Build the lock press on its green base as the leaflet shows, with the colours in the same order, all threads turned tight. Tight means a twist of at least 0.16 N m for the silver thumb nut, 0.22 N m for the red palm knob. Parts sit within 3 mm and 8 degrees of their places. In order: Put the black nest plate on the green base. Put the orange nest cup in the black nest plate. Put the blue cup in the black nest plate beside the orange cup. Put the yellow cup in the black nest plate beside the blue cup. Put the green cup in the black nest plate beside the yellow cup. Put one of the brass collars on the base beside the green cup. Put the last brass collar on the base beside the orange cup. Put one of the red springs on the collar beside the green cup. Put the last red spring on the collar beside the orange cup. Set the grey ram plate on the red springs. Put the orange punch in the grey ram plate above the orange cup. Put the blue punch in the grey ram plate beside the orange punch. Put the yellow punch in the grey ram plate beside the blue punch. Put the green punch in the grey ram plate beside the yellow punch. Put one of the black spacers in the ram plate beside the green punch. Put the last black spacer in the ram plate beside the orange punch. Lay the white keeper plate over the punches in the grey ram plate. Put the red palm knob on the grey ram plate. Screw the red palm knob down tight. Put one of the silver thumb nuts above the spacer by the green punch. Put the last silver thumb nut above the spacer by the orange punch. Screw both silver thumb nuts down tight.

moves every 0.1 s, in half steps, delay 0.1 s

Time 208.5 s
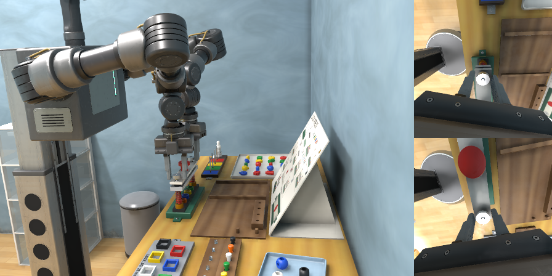C514 R472596528500600500600500500037e477496476 L480595575500600500595500467036e504499624

R500500500500374500500 L500500500500376500500
R500500500500376500500e498492502 L500500500500374502500e502506502
R500500500500386500463 L500500500500384502464
R498498500500426500500 L500500500500426500500
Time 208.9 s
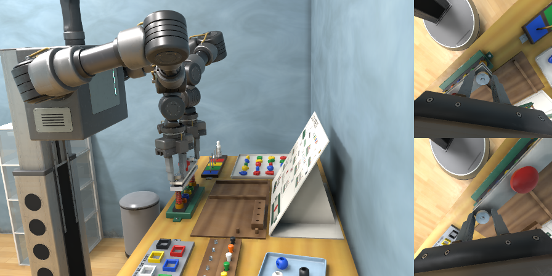C514 R472596528500600500563500578037e477494477 L480595575500600500585500553036e504501625

R498498500500472500500 L498500500500472500500
R500500500
R500500500500500500500
hold
R500500500500508500500 L500498500500508500500
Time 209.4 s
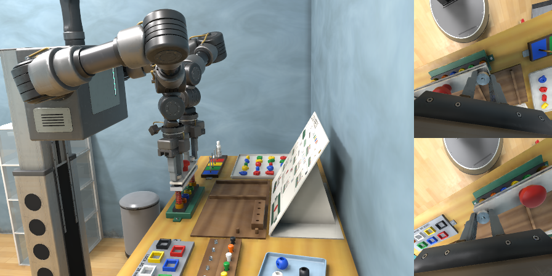C514 R472596528500600500544500590026e477494477 L480596575500600500571500571027e504501625

R500500500500550500500 L500500500500550500500
R500500500500596500500 L500500500500596500500
R500500500500620500500e500502498 L500500500500620500500e498488496
R500500500500624500500 L500500500500624500500
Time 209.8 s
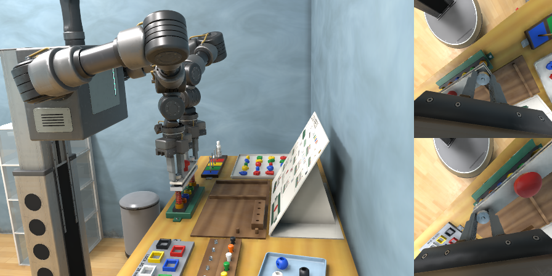C514 R472596528500600500572500570026e477495477 L480596575500600500590500543027e504501625

R500500500500624500500 L500500500500624500500
R500500500500624500500e500504498 L500500500500624500500
R500500500500624500500 L500500500500624500500
R500500500500626500500 L500500500500626500500e498488496
